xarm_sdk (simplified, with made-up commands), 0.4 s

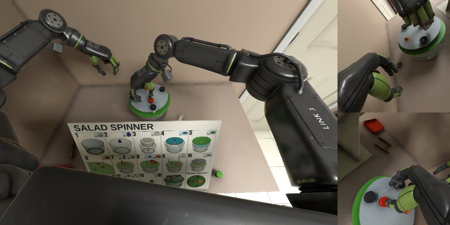R 421 166 158, 0 -1 -100, -33 95 -1, 30, tips 14 24 125, 24 69 125, 6 69 125, -10 40 66, -22 39 60. L 522 357 186, 0 0 -100, -36 93 0, 34, tips 15 -22 124, 24 -72 125, 6 -72 125, -10 -40 66, -22 -39 60. Base. Head 9 56. Camera 94 14 559, 55 8 -83, 15 -99 0
right.set_servo_cartesian([420.6, 166.3, 158.1, -179.3, -0.1, -160.9])
right.set_gripper_position(268)
right.move_thumb(14.0, 23.7, 125.2)
right.move_index(23.9, 68.8, 125.2)
right.move_middle(6.2, 69.2, 125.3)
right.move_ring(-9.8, 40.5, 65.6)
right.move_little(-21.5, 39.3, 59.5)
left.set_servo_cartesian([521.8, 357.2, 185.7, -180.0, 0.2, -159.0])
left.set_gripper_position(305)
left.move_thumb(15.4, -22.3, 124.4)
left.move_index(23.6, -71.8, 125.4)
left.move_middle(6.0, -71.7, 125.1)
left.move_ring(-9.9, -40.0, 65.7)
left.move_little(-21.6, -39.4, 59.7)
base.move(0.0, 0.0, 0.0)
head.move(8.6, 56.0)

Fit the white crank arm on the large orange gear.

right.set_servo_cartesian([420.2, 165.7, 161.9, -179.9, 0.0, -160.8])
right.set_gripper_position(264)
right.move_thumb(14.9, 24.1, 124.0)
right.move_index(23.9, 69.3, 125.3)
right.move_ring(-9.8, 40.4, 64.9)
right.move_little(-20.8, 39.3, 58.9)
left.set_servo_cartesian([520.8, 356.7, 186.9, -180.0, 0.3, -158.9])
left.move_thumb(15.3, -21.8, 124.6)
left.move_index(23.6, -71.6, 125.4)
left.move_middle(6.0, -72.0, 125.1)
left.move_ring(-9.9, -40.1, 65.6)
left.move_little(-21.4, -39.4, 59.8)
base.move(0.1, 0.0, 0.0)
